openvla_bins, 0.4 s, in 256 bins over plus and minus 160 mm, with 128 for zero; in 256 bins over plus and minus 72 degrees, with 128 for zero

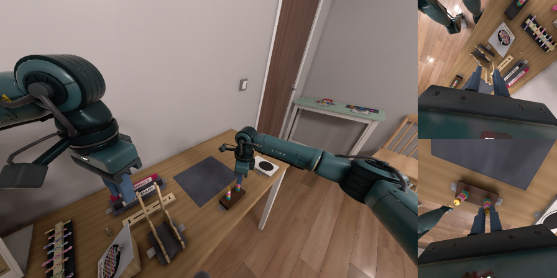R 128 171 583, 0 85 52, 27 -50 82, 11. L -175 108 282, 0 85 53, -91 -22 35, 26. Base. Camera 541, 0 -86 -52

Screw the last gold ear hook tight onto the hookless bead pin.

128 128 128 128 195 168 20 128 128 128 128 128 128 60 128 128 128
